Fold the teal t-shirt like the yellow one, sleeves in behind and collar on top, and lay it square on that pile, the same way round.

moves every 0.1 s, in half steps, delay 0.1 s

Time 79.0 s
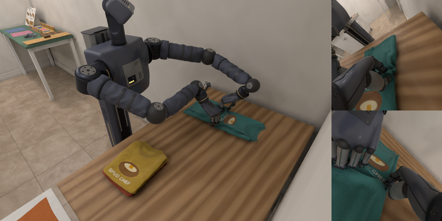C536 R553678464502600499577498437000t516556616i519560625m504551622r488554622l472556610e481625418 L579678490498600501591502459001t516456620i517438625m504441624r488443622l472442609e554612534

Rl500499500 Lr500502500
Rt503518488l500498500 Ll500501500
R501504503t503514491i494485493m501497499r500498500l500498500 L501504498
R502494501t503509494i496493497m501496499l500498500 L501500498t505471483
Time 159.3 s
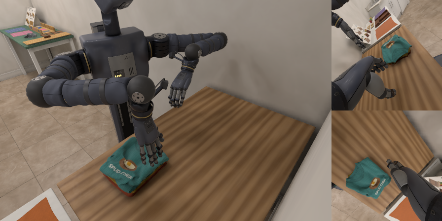C536 R468616374443570543556571457028t555604574i527643597m504651606r483645597l461621588e403572378 L505626444500600500557500582074t515497624i521408625m504409626r487408622l472407608e565587528

L508484498
L507486500r500498500
L507486500
L508484498501498498500
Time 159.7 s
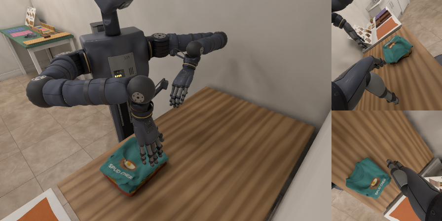C536 R468617374443570543556571457028t555604574i527643597m504651606r483645597l461621588e403572378 L507623444500600500557500582096t515513623i521394624m504394626r487394622l472397603e565586529

L508484498
L507486497
L506490499
L503494499
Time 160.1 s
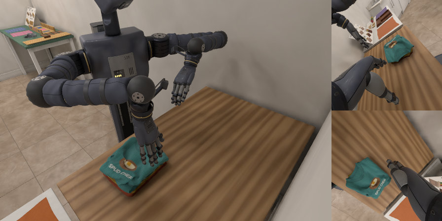C536 R468617374443570543556571457028t555604574i527643597m504651606r483645597l461621588e403572378 L509620443500600500556500583096t515513623i521394624m504394626r487394622l472397603e565585528

hold
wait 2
Rl500499501
Rl500502497
hold
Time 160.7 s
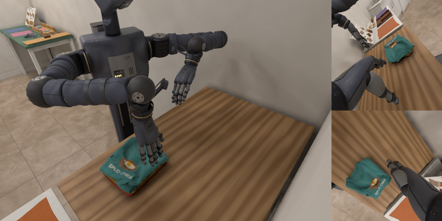C536 R468617374443570543556571457028t555604574i527643597m504651606r483645597l461621588e403572378 L509619443500600500556500583096t515513623i521394624m504394626r487394622l472397603e565585528

hold
hold
hold
Rl499502497
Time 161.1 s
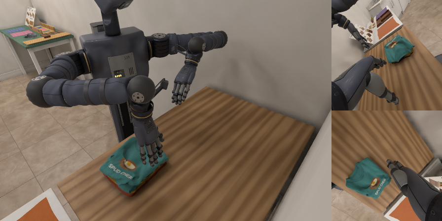C536 R468617374443570543556571457028t555604574i527643597m504651606r483645597l461621588e403572378 L509619443500600500556500583096t515513623i521394624m504394626r487394622l472397603e565585528

hold
hold
hold
hold
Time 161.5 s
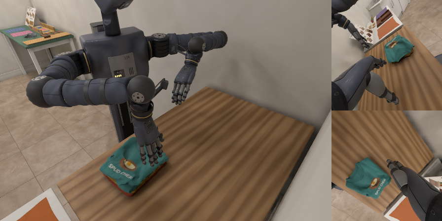C536 R468617374443570543556571457028t555604574i527643597m504651606r483645597l461620588e403572378 L509619443500600500556500583096t515513623i521394624m504394626r487394622l472397603e565585528

done
